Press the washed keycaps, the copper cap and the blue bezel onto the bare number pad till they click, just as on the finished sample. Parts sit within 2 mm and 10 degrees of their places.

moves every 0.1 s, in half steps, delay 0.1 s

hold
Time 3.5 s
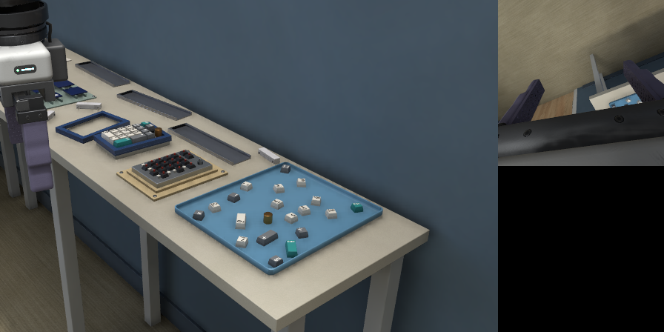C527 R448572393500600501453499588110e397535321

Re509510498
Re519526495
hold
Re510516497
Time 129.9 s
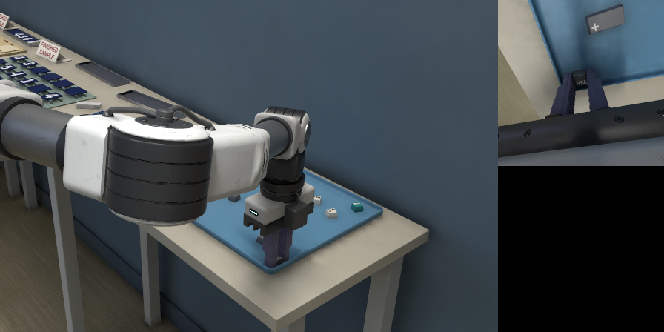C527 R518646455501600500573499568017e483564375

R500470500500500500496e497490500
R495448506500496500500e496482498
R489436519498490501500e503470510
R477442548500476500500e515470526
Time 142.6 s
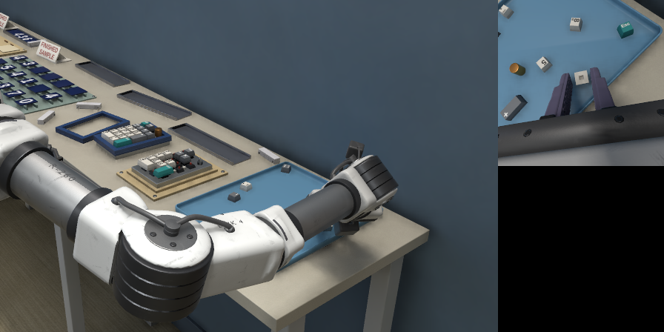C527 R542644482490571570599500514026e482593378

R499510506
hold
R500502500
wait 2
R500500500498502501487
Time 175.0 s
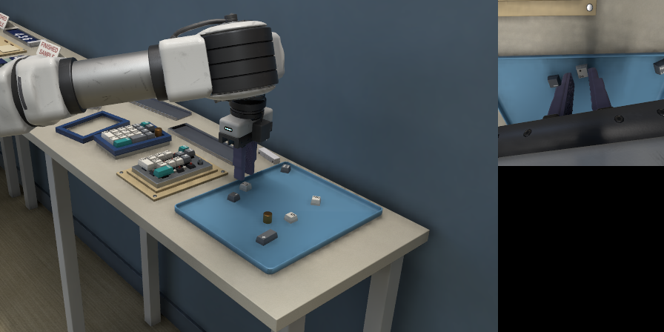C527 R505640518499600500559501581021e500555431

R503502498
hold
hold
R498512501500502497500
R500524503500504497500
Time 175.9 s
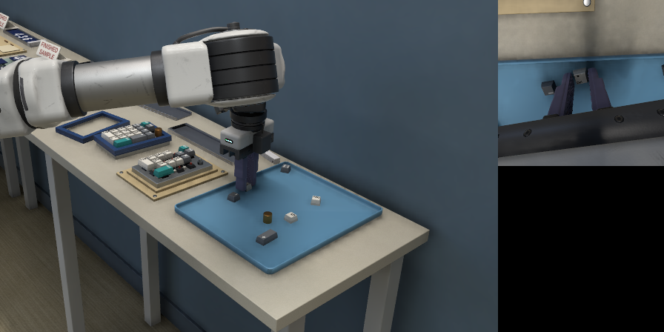C527 R505646518500600500561500580021e500558432

hold
R500502500
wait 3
R500500500500500500493
hold
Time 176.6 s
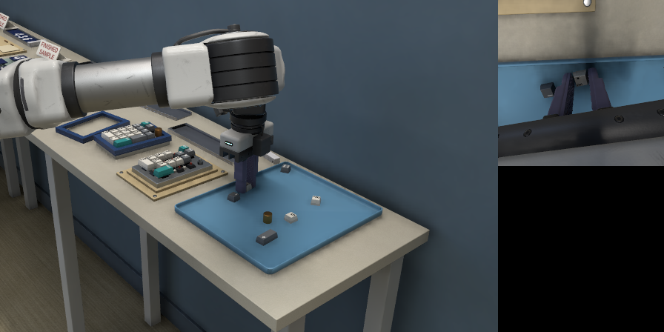C527 R506646518501600500561500580021e500558432

hold
hold
R500488500
R500468500500500500496
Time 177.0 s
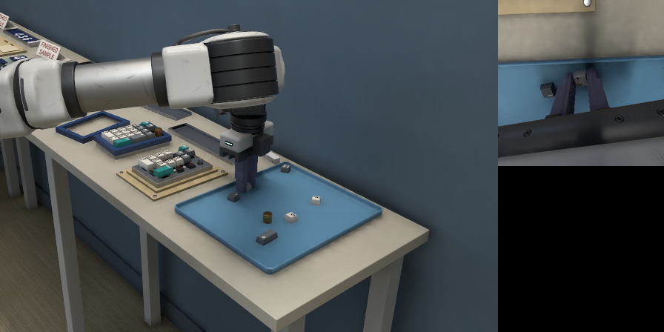C527 R506646518501600500561500580017e500558432

R494446499500508500500
R483436501500520500500
R460442503500546500500
R432462507498574501500
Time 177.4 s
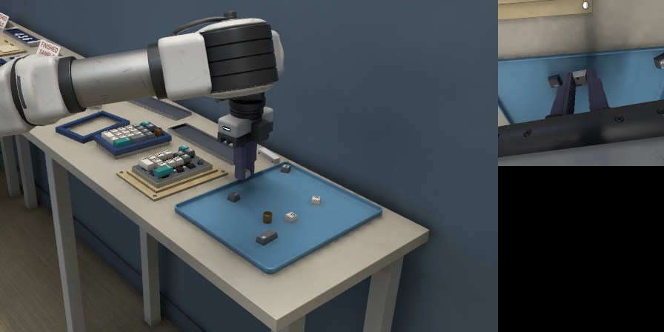C527 R503636518501600500568499574017e499551431

R410482508498596501500
R406494509500604500500
R405500507500606500500e492482526
R406500509500604500500e496494528
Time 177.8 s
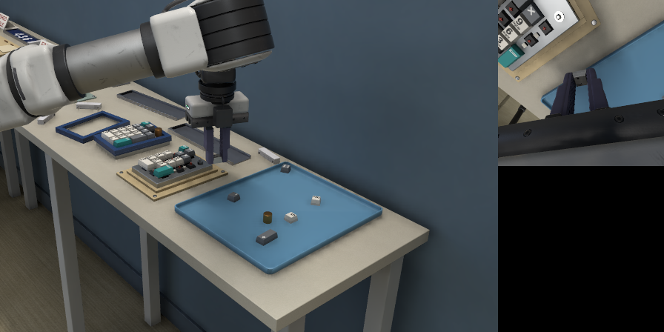C527 R486632520501600500598499518017e497544435

R406504509500604500500e494492535
R409510509500602500500e495500539
R420516508500592500500e501520534
R436518506501572502500
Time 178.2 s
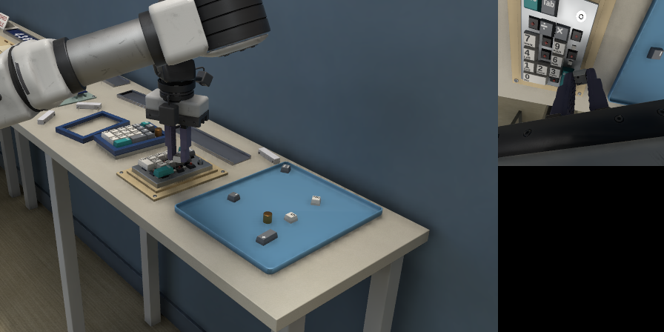C527 R468633522501600500586499450017e496545442

R457516503501550502500
R474510502500530500500
R487504503500516500500
hold
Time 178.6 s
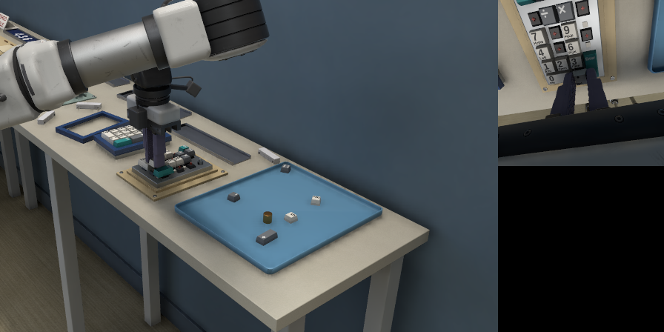C527 R460636523500600500567500425017e496546446

hold
hold
R502502499
R502506499498500501500
R502508499
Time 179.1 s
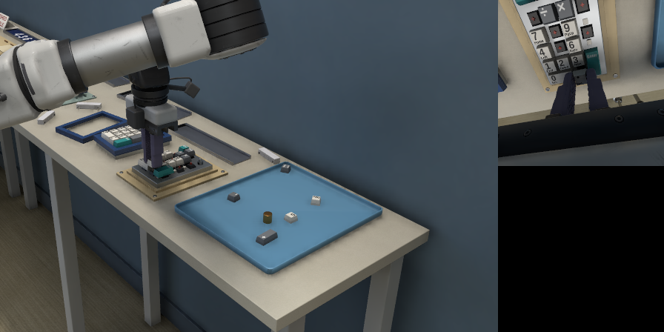C527 R459636523500600500566500424017e496546446

R501506502
hold
R498502501
hold
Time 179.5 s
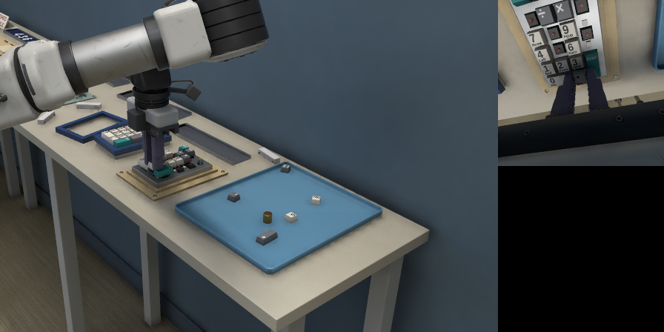C527 R459638523500600500565500424017e496547446

hold
hold
R500500500500500500510
R500500500500500500504
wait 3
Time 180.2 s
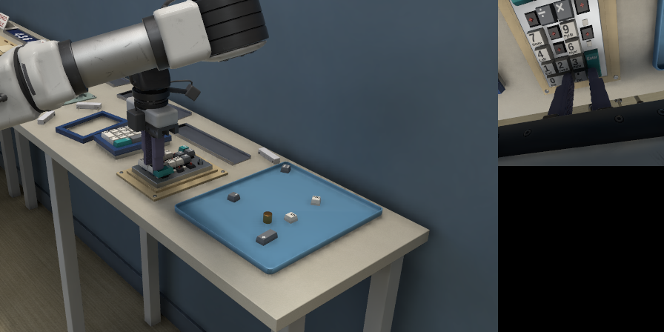C527 R459638523500600500565500424021e496546446

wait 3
R500498500
R498494504
R491494512
R486496518
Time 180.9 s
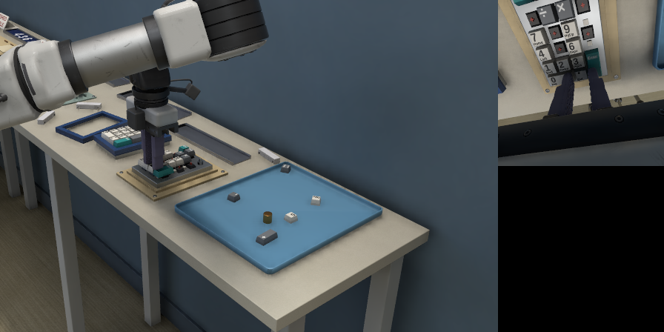C527 R459637524500600500565500424021e496546447

R487502515
R493508508
R497516502
R500520500
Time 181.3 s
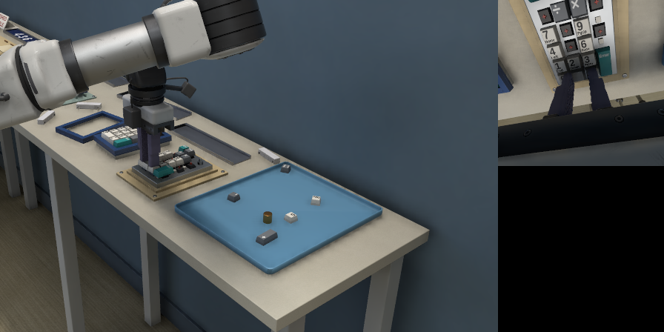C527 R457637526500600500565500424021e495547450

R500520500
hold
hold
R500498500
R503478498
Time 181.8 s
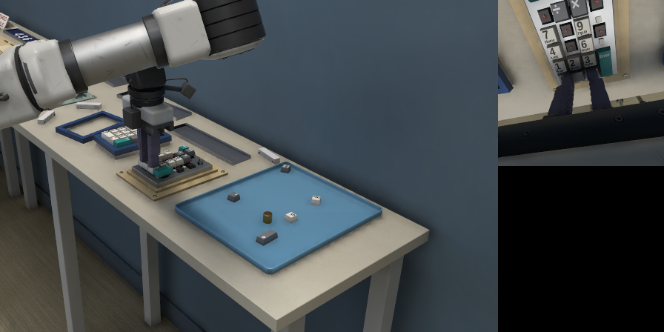C527 R457638526500600500565500424021e495547450

R516468495500504500500
R535468490500512500500
R569484485500524500500
R599494477500532500500
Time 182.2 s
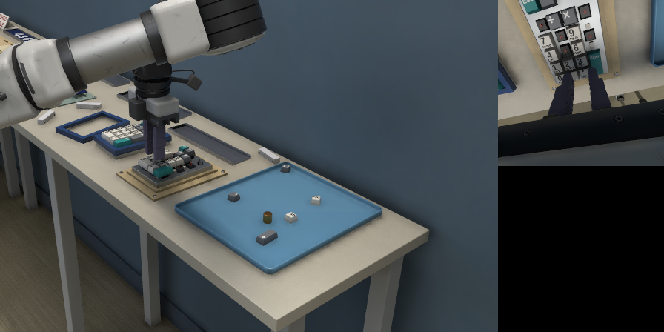C527 R464632524500600500559500419021e496544444

R616500471500538500500
R621500470500538500500
R619502471500540500500
R619502471499540498500
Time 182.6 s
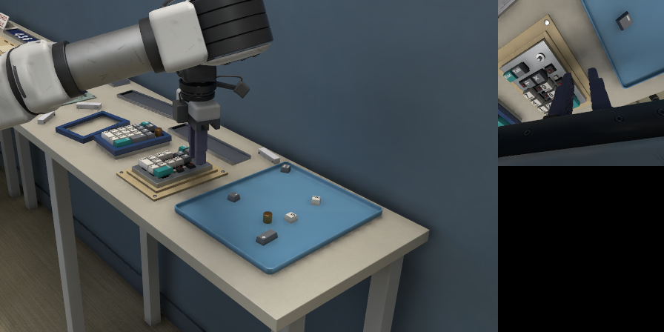C527 R487632518499600500536500407021e497545432

R619500471499540498500
R619498471499538498500
R618500473502538499500
R619504474502538499500
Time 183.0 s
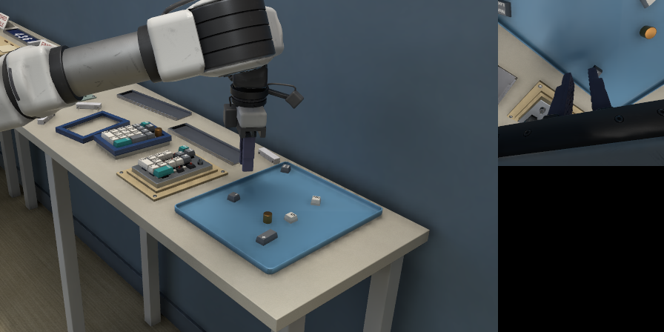C527 R511632512500600500510500400021e498546426

R618514473500538500500
R612526475499536498500
R591536478499530498500
R569534485500522497500
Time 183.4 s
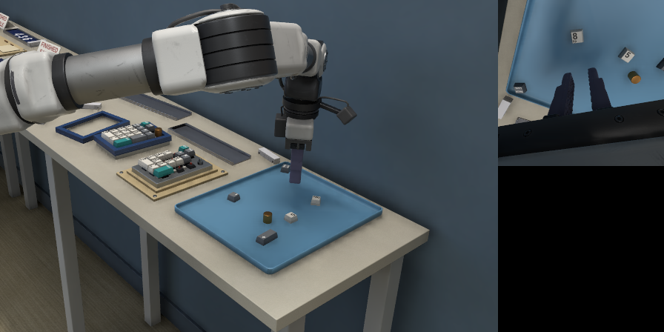C527 R533636507500600500485500401021e499552427

R543524490502514499500
R525514496502508499500
hold
hold
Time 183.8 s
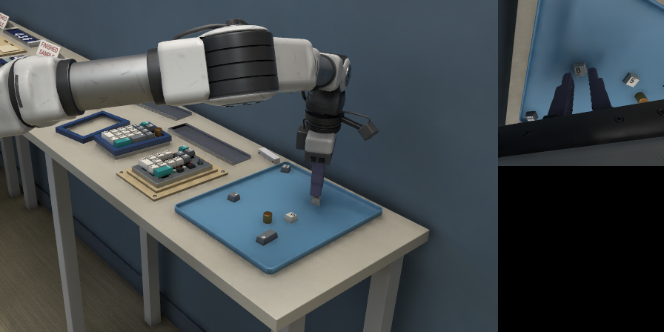C527 R539640505500600500478500402021e500555427

hold
hold
R498514501
R498526501
R498532501498498501500
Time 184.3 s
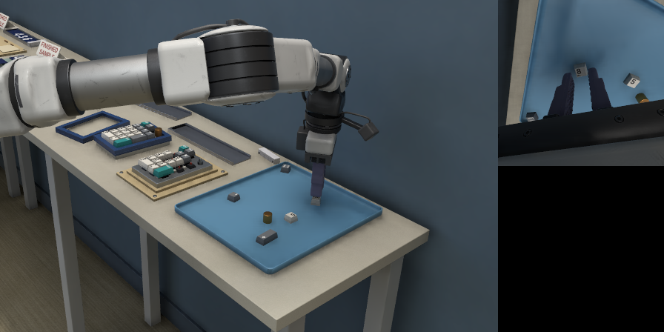C527 R539642505500600500478500402021e500557428

R500526500
R500518500
hold
R501502502
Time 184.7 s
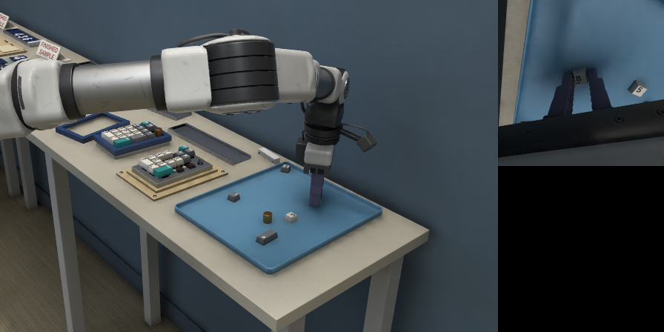C527 R539646505500600500479500402021e500559429

hold
hold
hold
hold
R500500500500500500493
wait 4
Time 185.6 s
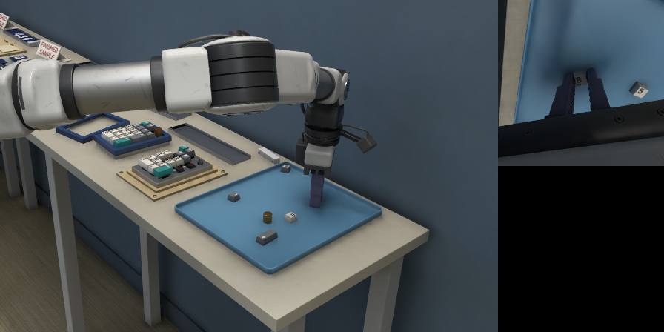C527 R539646506500600500479500402017e500559429

hold
R500490500500500500496
R500470500
R492448503499498498500
R476436508500492500500
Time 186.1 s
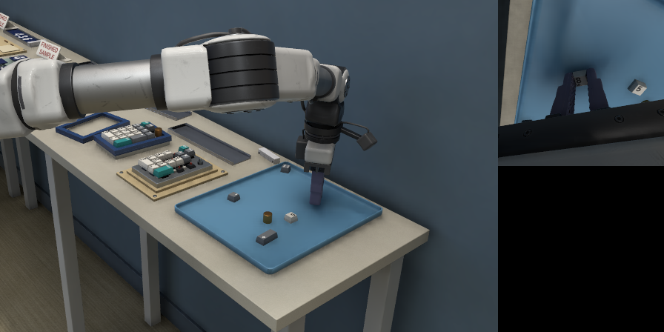C527 R539642506500600500479500402017e500556428

R445442520500480500500
R411460535500468500500
R385482548500458500500
R378494551500454500500
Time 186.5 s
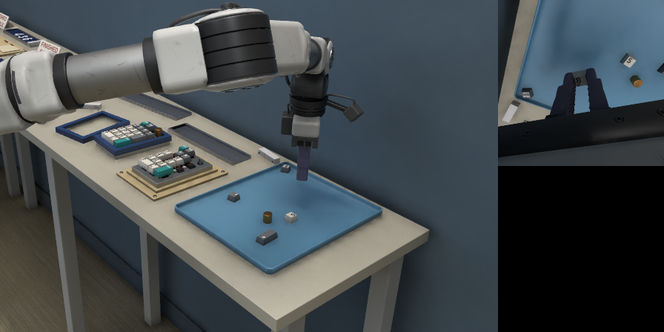C527 R526632511501600500495500400017e498548429

R378500551498454501500
R378500551498456501500
R378500551501456502500
R379500550501456502500
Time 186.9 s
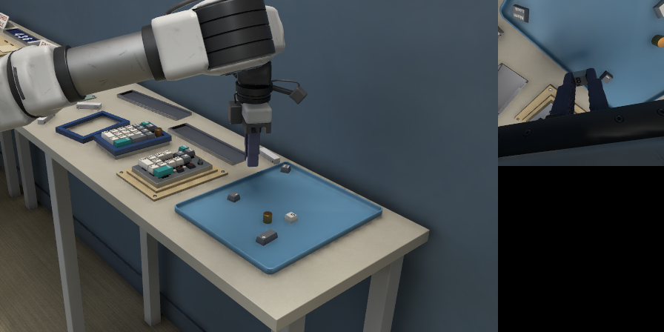C527 R502632521501600499526499403017e497546436

R381504549501454502500
R381512549500456500500
R394518543500462500500
R416518535500470500500
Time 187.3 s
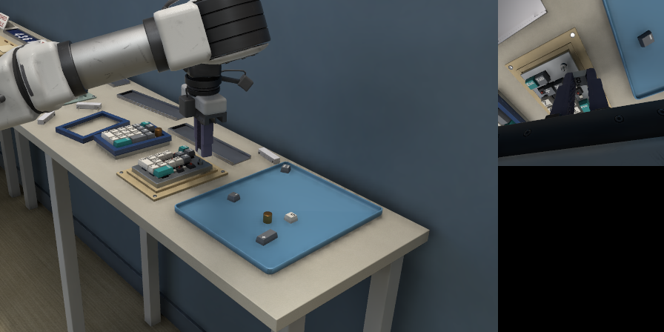C527 R478634531501600500554499416017e496547449

R444514523501478502500
R468510514501488502500
R485506507500494500500
R495502504500498500500
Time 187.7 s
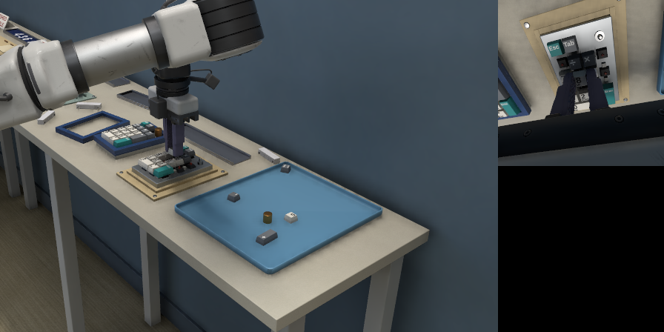C527 R468636536500600500565500424017e495549454

hold
hold
hold
R500502497
R500504497498500501500
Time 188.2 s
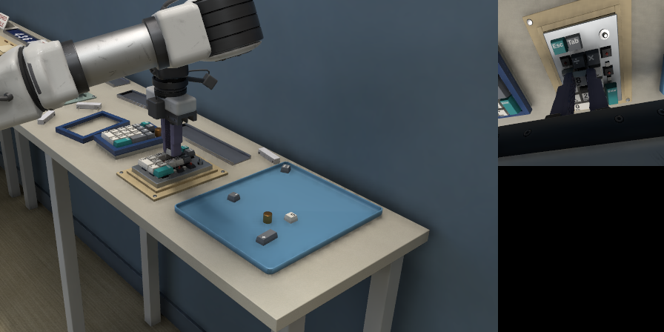C527 R467636536500600500565500424017e495549454

R500506497
R502506499
hold
R500502500
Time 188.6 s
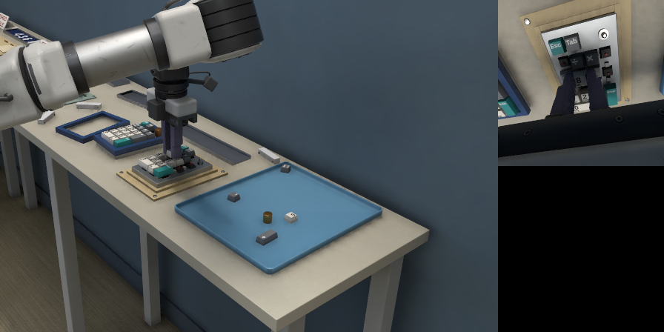C527 R467638536500600500565500424017e495550454

hold
hold
R500502500500500500510
R500502500500500500504
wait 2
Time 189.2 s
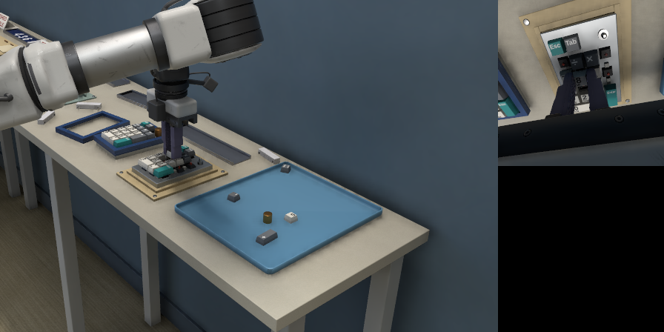C527 R467638536500600500565500424021e495550454

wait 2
R498498501
R496494505
R490494513
R483496518
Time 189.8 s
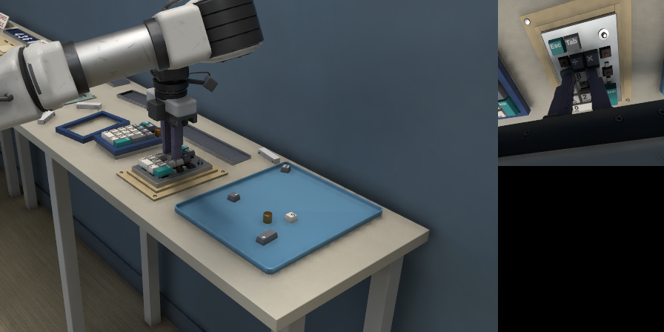C527 R467637536500600500565500424021e494549455

R485502514
R493508508
R500516503
R500520500
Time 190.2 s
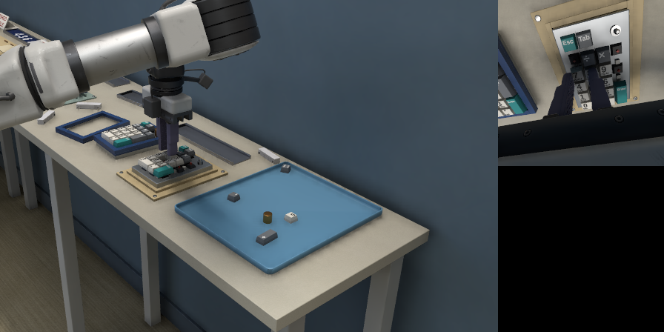C527 R465637539500600500565500424021e494550458

R500520500
R500520500
hold
hold
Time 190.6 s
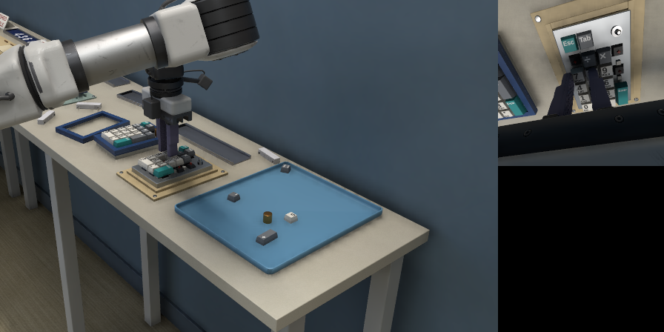C527 R465638539501600499565499424021e493550458

R500498500
R502478499
R511468489501498502500
R526468475501496502500
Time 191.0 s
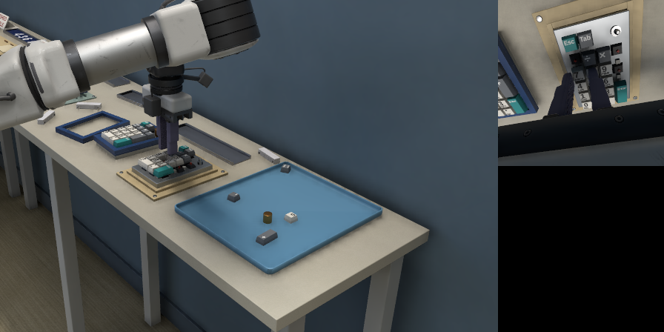C527 R465634538500600499566499425021e494548457

R551484451501492502500
R576496432500490500500
R589500419500488500500
R591502418500486500500
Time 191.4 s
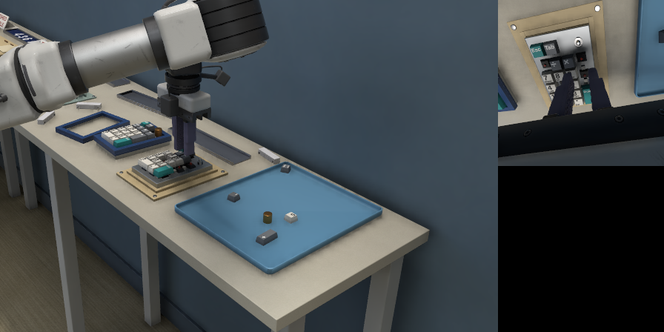C527 R479632526500600500570500429021e497546441

R588514420500486500500
R583528424500488500500
R568536438500490500500
R552534453500492500500
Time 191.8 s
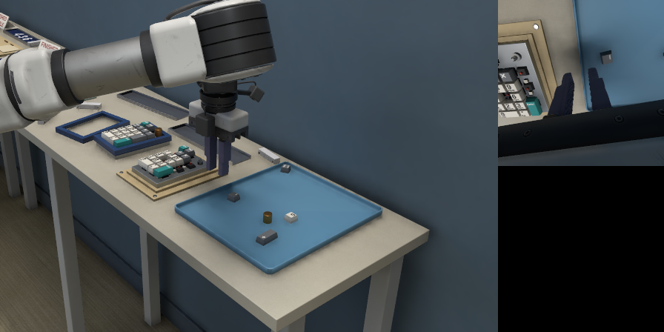C527 R495637511500600500576500435021e498549425

R532524473
R518516484
R506506495
R502502499
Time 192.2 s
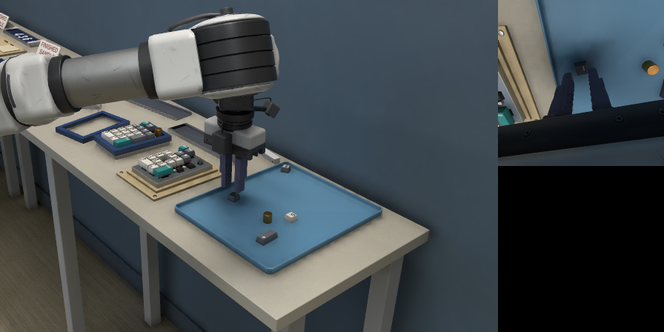C527 R500640506500600500578500437021e498551421

hold
hold
R500514500
R500526503500504500500
R500530503
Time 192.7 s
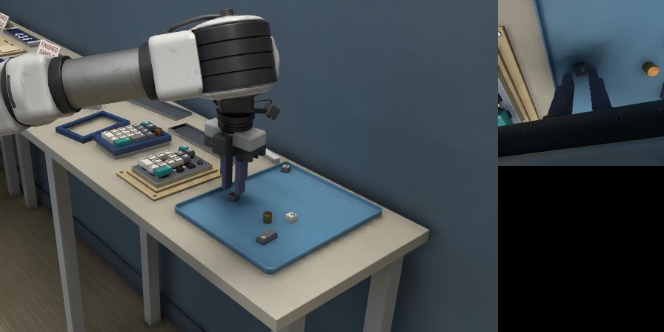C527 R500643507500600500577500436021e499552422

R500524500
R502514499
R500508500
hold
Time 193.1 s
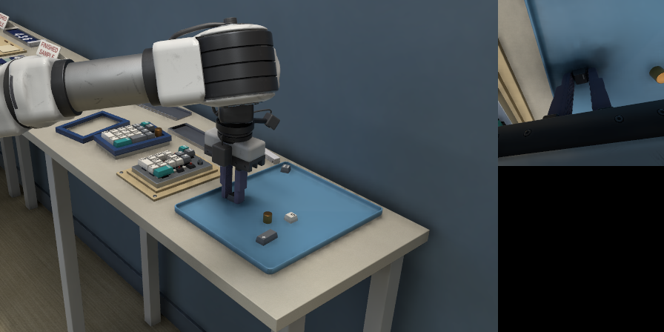C527 R500646507500600500576500436021e499554422

hold
hold
R500500500500500500493
hold
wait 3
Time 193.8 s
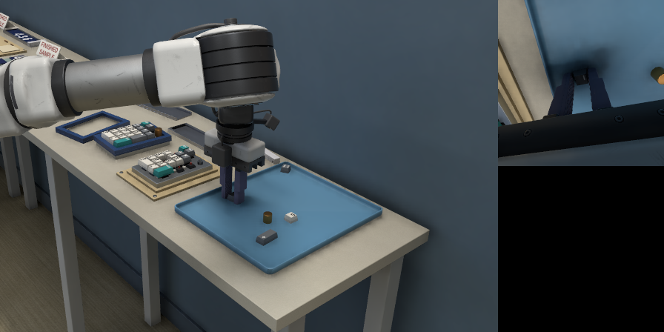C527 R499646507500600500576500436017e499554422

hold
R500496500
R500480500500500500496e498496491
R500458500500498500500
R493440508500486500500
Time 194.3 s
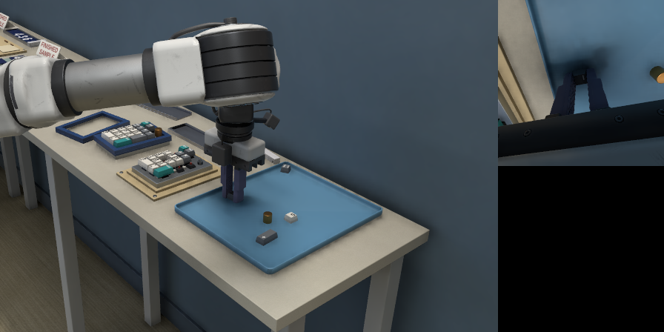C527 R500644507500600500577500436017e499553421

R483436518500470500500
R465452537500440500500
R452470552500412500500
R443488561500398500500
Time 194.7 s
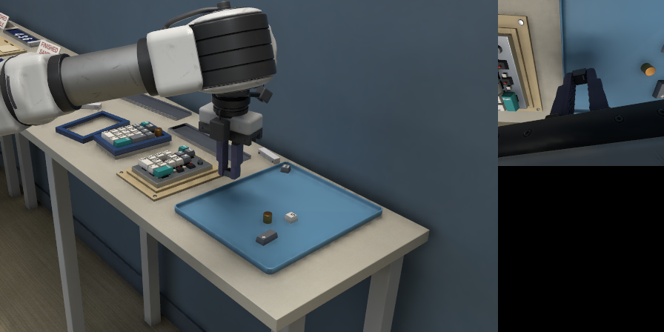C527 R495633512500600500592500460017e498549426

R445498563500396500500
R445508560500398500500
R447514559500402500500
R457518548502418499500
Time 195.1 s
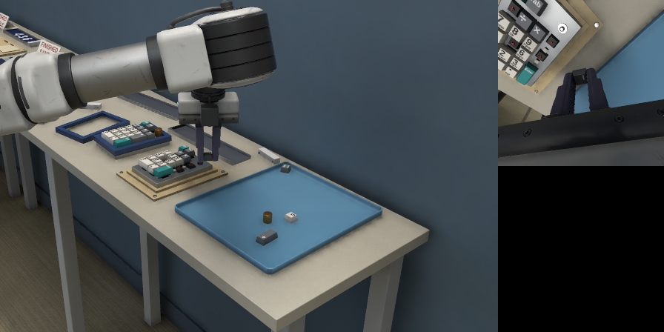C527 R484633524500600500595500530017e499553439

R467518536503438500500
R481512522501462502500
R489506511500480500500
R495504506500492500500
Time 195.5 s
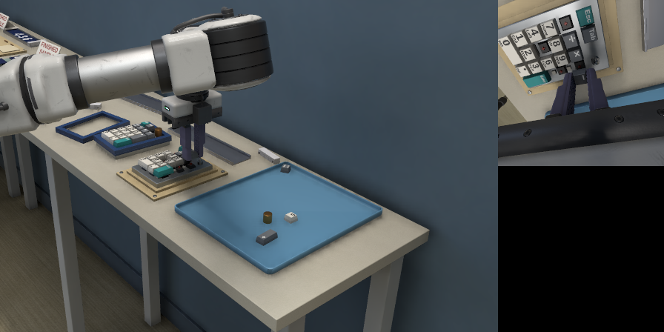C527 R478636531500600500577500564017e498556445

hold
R500500500
hold
hold
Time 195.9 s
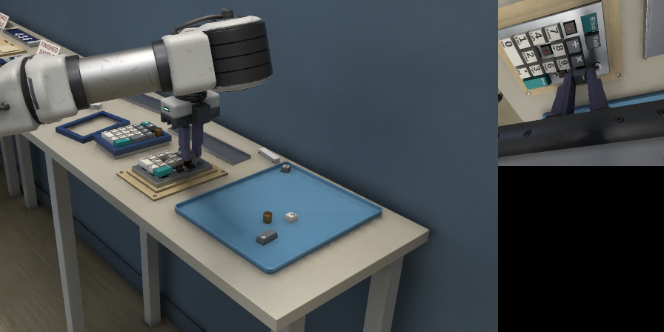C527 R477636531500600501576500566017e498556445

R502504499
R502508499497500500500
R502514499
R500514500
R500512500
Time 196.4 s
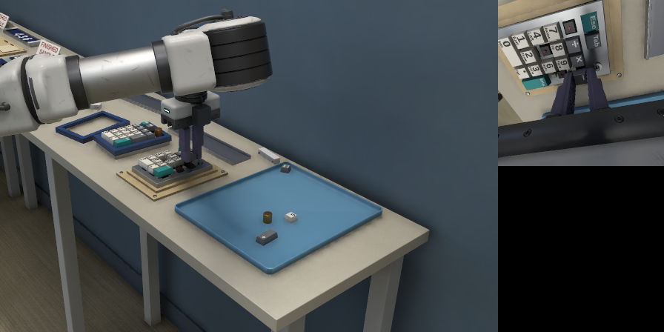C527 R477638531500600499576500566017e498557446

R500506500
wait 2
R500500500500500500510
R500500500500500500504
hold
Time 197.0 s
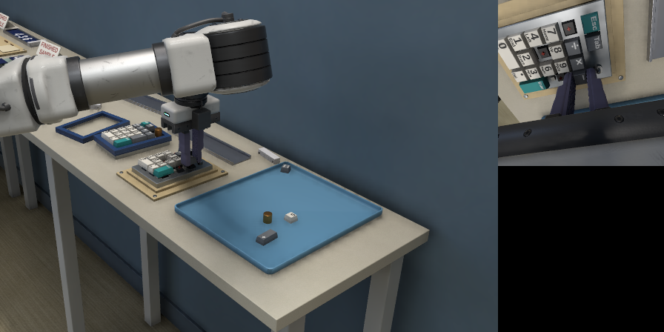C527 R477639531500600499576500566017e498558446

R500490500
R499480498
R492480493502500499500
R479494486
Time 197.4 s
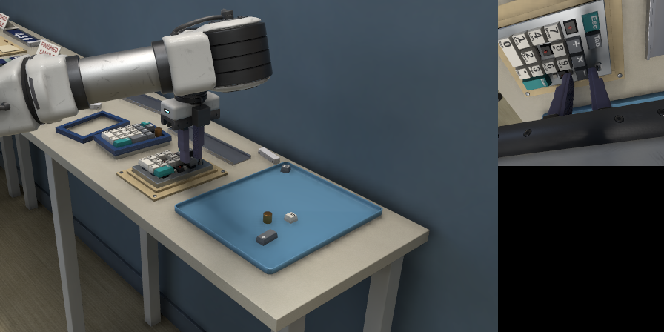C527 R477637530500600499575500566021e498556445

R481504489
R491508495
R499516498
R499520498
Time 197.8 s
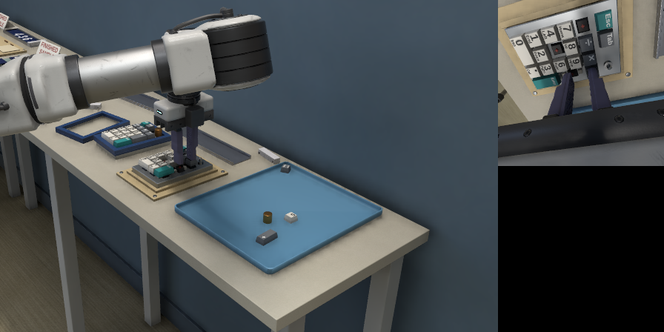C527 R474637529501600500575500566021e498556444

R499520498
hold
hold
R499496498
R502478496
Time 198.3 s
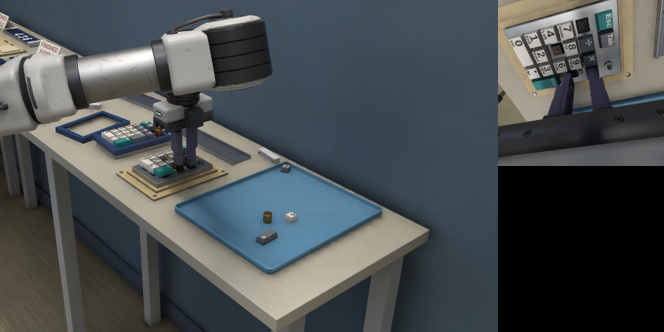C527 R474638529501600501576499566021e498556444

R514468489
R530470477
R560482454
R590494433
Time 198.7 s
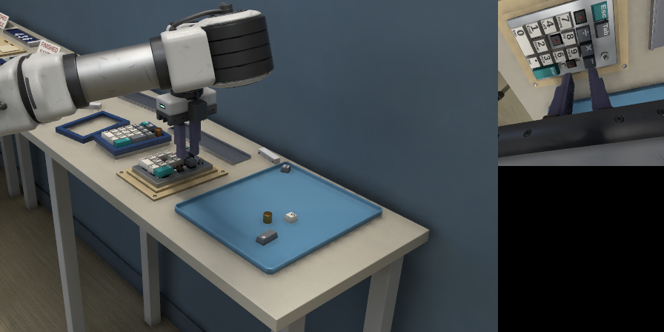C527 R478633526501600500575500566021e499553438

R606500421500502500500
R606500418
R605500420
R606504421
